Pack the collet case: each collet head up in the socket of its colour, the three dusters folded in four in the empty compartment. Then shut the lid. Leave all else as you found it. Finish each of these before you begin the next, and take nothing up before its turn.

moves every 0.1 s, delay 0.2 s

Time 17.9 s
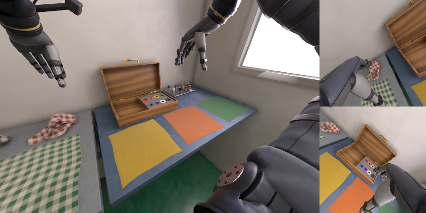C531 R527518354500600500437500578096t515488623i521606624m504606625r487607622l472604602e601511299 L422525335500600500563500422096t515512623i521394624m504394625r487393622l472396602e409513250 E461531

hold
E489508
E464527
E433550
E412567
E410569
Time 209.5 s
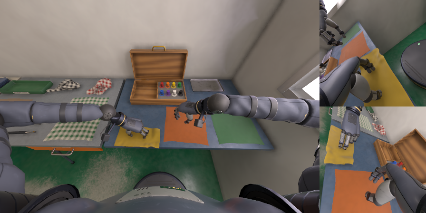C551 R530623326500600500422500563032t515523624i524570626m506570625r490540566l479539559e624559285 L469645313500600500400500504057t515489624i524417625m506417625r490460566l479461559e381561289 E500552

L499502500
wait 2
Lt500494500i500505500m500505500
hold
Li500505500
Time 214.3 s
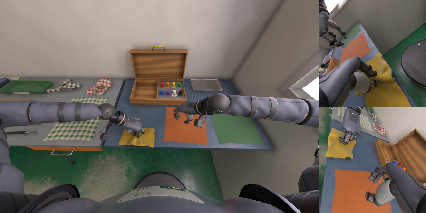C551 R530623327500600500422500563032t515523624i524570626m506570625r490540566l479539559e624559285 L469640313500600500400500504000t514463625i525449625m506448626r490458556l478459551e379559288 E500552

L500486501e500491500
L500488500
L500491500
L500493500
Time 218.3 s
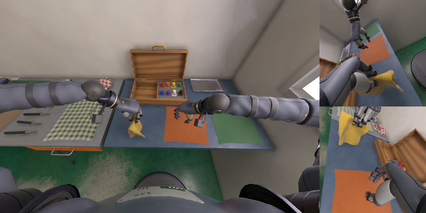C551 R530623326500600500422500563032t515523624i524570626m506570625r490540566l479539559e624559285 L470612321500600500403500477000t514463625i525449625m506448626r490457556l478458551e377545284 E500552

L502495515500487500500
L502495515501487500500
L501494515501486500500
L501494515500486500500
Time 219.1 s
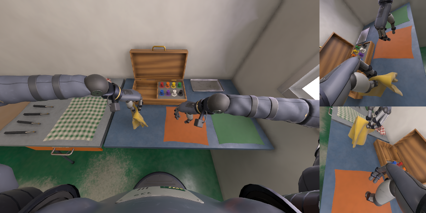C551 R530623327500600500422500563032t515523624i524570626m506570625r490540566l479539559e624559285 L471608333500600500419500441000t513463625i525450625m506448626r490457556l478458551e380541288 E500552

L500497507501493500500
L500498505500495500500
L500499504500497500500
hold
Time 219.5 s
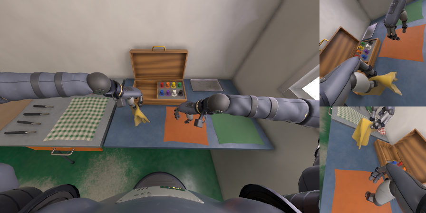C551 R530623327500600500422500563032t515523624i524570626m506570625r490540566l479539559e624559285 L472607337500600500426500432000t513463625i525450625m506448626r490457556l478458551e381540290 E500552

hold
hold
hold
hold
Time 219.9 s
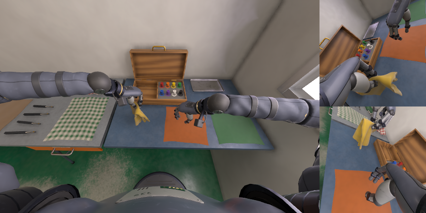C551 R530623327500600500422500563032t515523624i524570626m506570625r490540566l479539559e624559285 L472607337500600500427500432000t513463625i525450625m506448626r490457556l478458551e382540290 E500552

hold
hold
hold
L500499500500499500500
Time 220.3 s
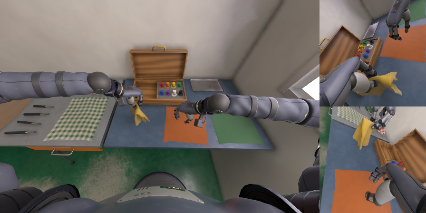C551 R530623327500600500422500563032t515523624i524570626m506570625r490540566l479539559e624559285 L472607337500600500427500432000t513463625i525450625m506448626r490457556l478458551e381540290 E500552

hold
hold
hold
hold
hold
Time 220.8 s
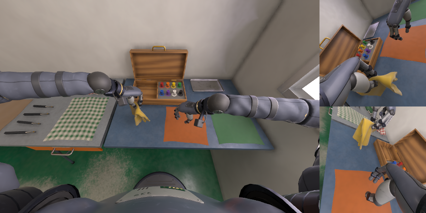C551 R530623327500600500422500563032t515523624i524570626m506570625r490540566l479539559e624559285 L472607337500600500428500431000t513463625i525450625m506448626r490457556l478458551e382540290 E500552

hold
hold
hold
hold
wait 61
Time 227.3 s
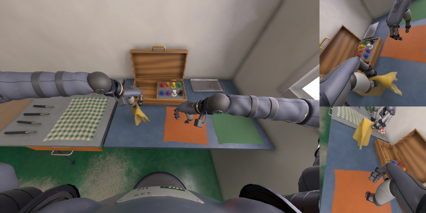C551 R530623327500600500422500563032t515523624i524570626m506570625r490540566l479539559e624559285 L472607337500600500428500431000t513463625i525450625m506448626r490457556l478458551e382540290 E500552

hold
hold
hold
hold
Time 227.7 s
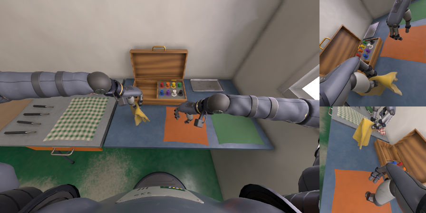C551 R530623327500600500422500563032t515523624i524570626m506570625r490540566l479539559e624559285 L472607337500600500428500431000t513463625i525450625m506447626r490457556l478458551e382540290 E500552

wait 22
L501500502500498500500
L501501504500495500500
L501501506500492500500
L501501508500489500500
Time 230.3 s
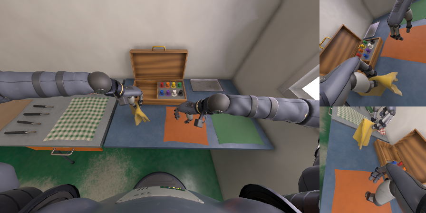C551 R530623327500600500422500563032t515523624i524570626m506570625r490540566l479539559e624559285 L472607338500600500430500429000t513463625i525450625m506447626r490457556l478458551e382541291 E500552

L502501510500487500500
L502501510500486500500
L502501511500485500500
L501502512500485500500
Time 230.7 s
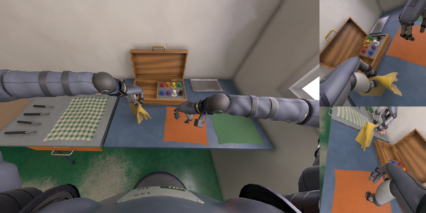C551 R530623327500600500422500563032t515523624i524570626m506570625r490540566l479539559e624559285 L473608342500600500444500417000t513463625i525450625m506447626r490457556l478458551e385541294 E500552

L502502512500485501500
L502501511501484501500
L502501511501484500500e513498511
L502502511500485500500
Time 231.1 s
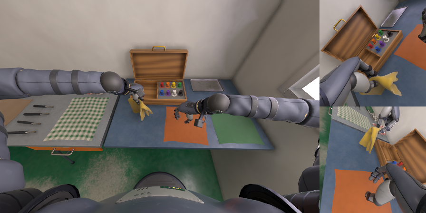C551 R530623326500600500422500563032t515523624i524570626m506570625r490540566l479539559e624559285 L473608347500600500465500406000t512463625i524450625m506447626r490457556l478458551e389542298 E500552

L502502512500485500500
L502502512500485500500
L501503512500486500500
L501504513500488501500
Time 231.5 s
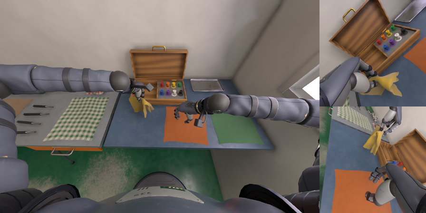C551 R530623327500600500422500563032t515523624i524570626m506570625r490540566l479539559e624559285 L474609352500600500488500401000t512463625i524451625m506447626r490457556l478458551e395542303 E500552

L501506515
L501508517500498500500
L501509519
L501509519e507504505
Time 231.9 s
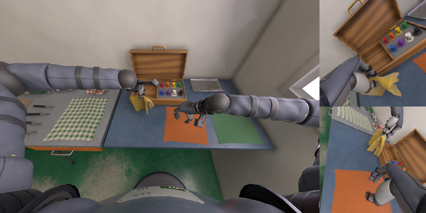C551 R530623327500600500422500563032t515523624i524570626m506570625r490540566l479539559e624559285 L474612359500600499499499400000t512463625i524451625m506447626r490457556l478458551e400544307 E500552

L500510518e508502505
L501510518
L500510518501500500500
L500509519
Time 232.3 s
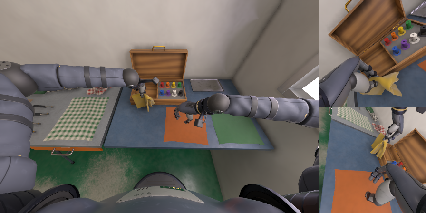C551 R530623327500600500422500563032t515523624i524570626m506570625r490540566l479539559e624559285 L475616366500600499499499400000t512463625i524451625m506447626r490457556l478458551e403545308 E500552

L500510518
L500510518
L501510518
L500509519
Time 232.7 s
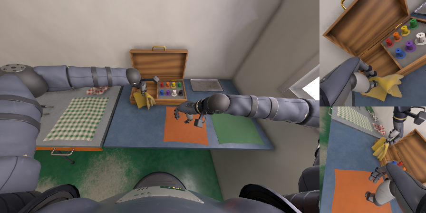C551 R530623326500600500422500563032t515523624i524570626m506570625r490540566l479539559e624559285 L475620374500600500499500400000t512463625i524451625m506447626r490457556l478458551e406549310 E500552

L500509519
L500509519e511504505
L500508519
L501507519
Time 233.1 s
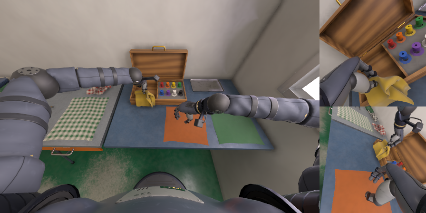C551 R530623327500600500422500563032t515523624i524570626m506570625r490540566l479539559e624559285 L475624383500600500499500400000t512463625i524451625m506447626r490457556l478458551e410552313 E500552

L501507519
L500507520
L500508520
L500510518
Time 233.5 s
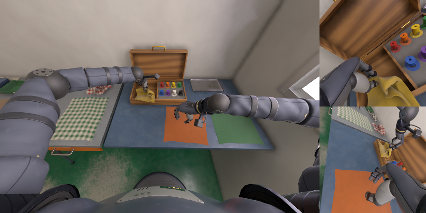C551 R530623327500600500422500563032t515523624i524570626m506570625r490540566l479539559e624559285 L475628391500600500499500400000t512463625i524451625m506447626r490457556l478458551e416555315 E500552

L500511517
L500512517
L500513515
L501512513
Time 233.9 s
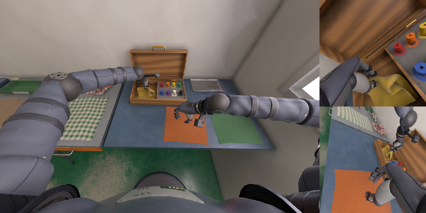C551 R530623327500600500422500563032t515523624i524570626m506570625r490540566l479539559e624559285 L475632399500600500499500400000t512463625i524451625m506447626r490457556l478458551e422559317 E500552

L500511510
L500509508
L500507506
L500505504
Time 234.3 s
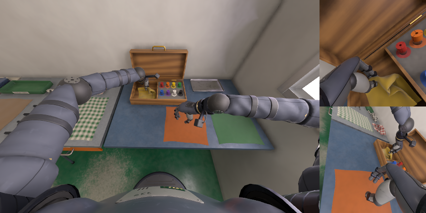C551 R530623326500600500422500563032t515523624i524570626m506570625r490540566l479539559e624559285 L475637404500600500499500400000t512463625i524451625m506447626r490457556l478458551e429564318 E500552

Le504499501
hold
hold
hold
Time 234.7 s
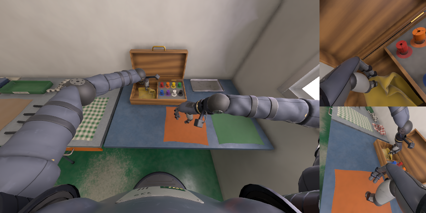C551 R530623327500600500422500563032t515523624i524570626m506570625r490540566l479539559e624559285 L475639406500600500499500400000t512463625i524451625m506447626r490457556l478458551e432565318 E500552

Lt508462481i495514493m498517489r500500501l500501501
Lt505483492i498500498m499503495r500501504l501502502
Lt504508499i501483501m500486499r500502508l501501505
Lt503518500i501479501m500482500r500502505l501502505
Lt503522501i500478500m500480501
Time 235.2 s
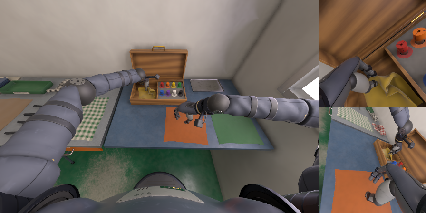C551 R530623327500600500422500563032t515523624i524570626m506570625r490540566l479539559e624559285 L475639406500600500499500400001t513460623i524446625m506444624r490458560l478460553e432565318 E500552

Lt500514500i499489499m500490500r500500502l500500502
Lt500504500i499496500m500497500r500500502l500500502
Li500501500
L500500501m500501500r500500502l500500502
